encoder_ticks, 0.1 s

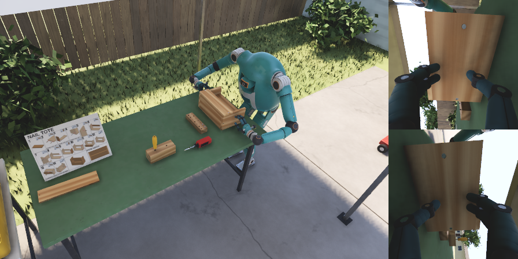R joints 14 50 -1 100 139 -75 -92, 371 -209 82, 4 100 0, 1 0 100, 49, tips 0 -34 145, 12 33 146, -12 33 146. L joints 21 48 -4 95 137 -80 -91, 388 194 85, -4 -100 1, 0 -1 -100, 50, tips 0 34 146, 12 -33 147, -12 -33 147. Torso joints 422. Base. Camera 1527 1215 1359, -43 -59 -68, -83 55 5
2207,2616,2032,3181,3625,1189,997,49,0,-34,145,12,33,146,-12,33,146,2288,2594,1999,3127,3609,1140,1011,50,0,34,146,12,-33,147,-12,-33,147,422,0,0,2048

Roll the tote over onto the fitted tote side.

2214,2602,2009,3184,3610,1208,992,50,0,-34,145,12,33,146,-12,33,147,2294,2580,1980,3129,3589,1156,1005,50,0,34,146,12,-33,147,-12,-33,147,422,0,0,2048
